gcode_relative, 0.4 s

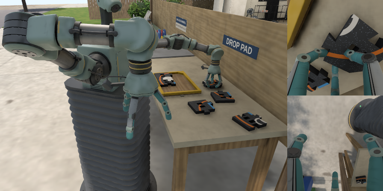R 365 -416 1158, 0 0 -100, 0 100 0, 142, tips 0 -82 147, 71 41 147, -71 41 147. L 512 565 877, 2 -9 -100, -16 98 -10, 43, tips 0 30 147, 24 -15 146, -26 -15 146. Base. Camera 568 -899 1498, -33 83 -45, 93 37 -2

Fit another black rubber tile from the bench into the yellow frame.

T2 G91 G1 X-38.0 Y17.2 Z39.4 A0.7 B-0.2 C12.9 S27.9
